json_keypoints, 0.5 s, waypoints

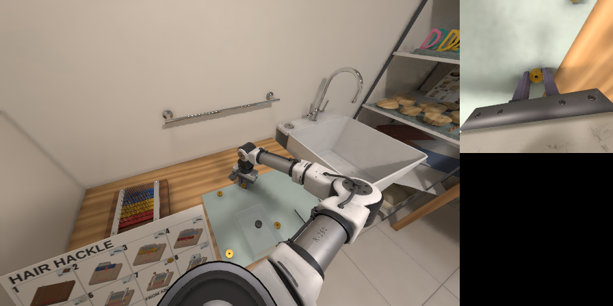R 704 -170 783, 0 0 -100, 69 72 1, 26. Base. Camera 253 -15 1417, 74 -14 -66, -18 -98 0
{"arm": {"points": [703.4, -170.8, 902.8, 688.1, -187.0, 782.7, 719.7, -153.8, 783.0]}, "base": [0.0, 0.0, 0.000]}

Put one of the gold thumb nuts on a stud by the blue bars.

{"arm": {"points": [702.4, -159.0, 954.3, 696.2, -166.1, 834.3, 709.4, -150.8, 834.4]}, "base": [-0.1, -0.1, 0.000]}
